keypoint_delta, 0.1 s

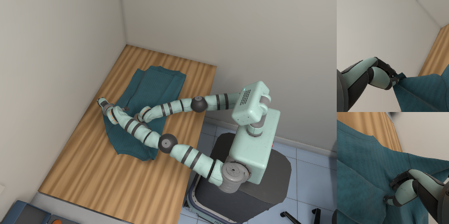R -171 1242 704, -10 97 24, -97 -5 -22, 26, tips 13 20 104, 18 59 105, 3 59 105. L -310 1062 738, -32 88 34, 61 47 -64, 0, tips 14 -37 102, 17 -48 105, 3 -45 104. Base. Camera 2061, 4 83 55, 100 -5 0

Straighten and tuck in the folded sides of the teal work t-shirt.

R500500500496500500505501502t500500500i500499500m500499500 L500500500t501488495i499513495m500502499 B500500500
